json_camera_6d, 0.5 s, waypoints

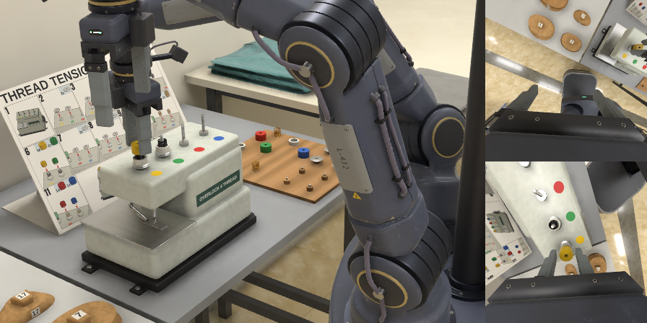R -179 -32 1390, 3 90 43, 57 34 -75, 37. L -154 -81 1050, 3 90 43, 28 -43 86, 110. Base. Camera 808, -3 -90 -43
{"right": {"position": [-0.179, -0.032, 1.390], "rotation": [0.823, -0.268, 0.500, 0.567, 0.343, -0.749], "gripper": 0.037}, "left": {"position": [-0.154, -0.081, 1.050], "rotation": [-0.959, -0.093, 0.268, 0.282, -0.425, 0.860], "gripper": 0.110}, "base": [0.000, 0.000, 0.000]}

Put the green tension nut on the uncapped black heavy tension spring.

{"right": {"position": [-0.177, -0.052, 1.389], "rotation": [0.822, -0.269, 0.502, 0.568, 0.343, -0.748], "gripper": 0.037}, "left": {"position": [-0.154, -0.081, 1.051], "rotation": [-0.959, -0.094, 0.268, 0.282, -0.425, 0.860], "gripper": 0.110}, "base": [0.000, 0.000, 0.000]}
